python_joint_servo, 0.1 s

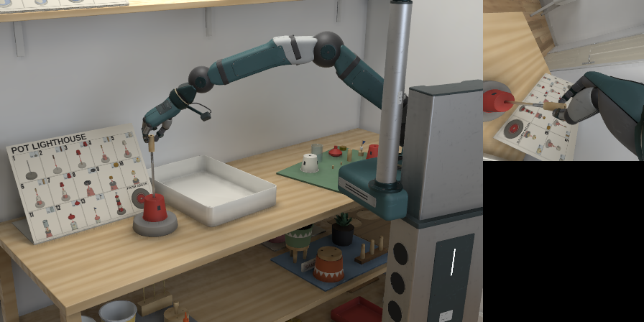R joints -64 42 68 21 -47, 403 672 292, 54 10 -84, -17 99 1, 5, tips 16 33 124, 15 61 125, 6 45 63. Torso joints 610. Base. Camera -1275 1140 833, 86 -39 -33, -41 -91 0
arm.servo_j([-1.117, 0.736, 1.186, 0.370, -0.820])
arm.gripper.move(0.005)
arm.move_thumb(0.016, 0.033, 0.124)
arm.move_index(0.015, 0.061, 0.125)
arm.move_middle(0.006, 0.045, 0.063)
torso.move(0.610)
base.move(0.000, 0.000, 0.000)

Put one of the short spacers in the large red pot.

arm.servo_j([-1.117, 0.738, 1.197, 0.357, -0.821])
arm.gripper.move(0.000)
arm.move_thumb(0.017, 0.042, 0.122)
arm.move_index(0.016, 0.053, 0.123)
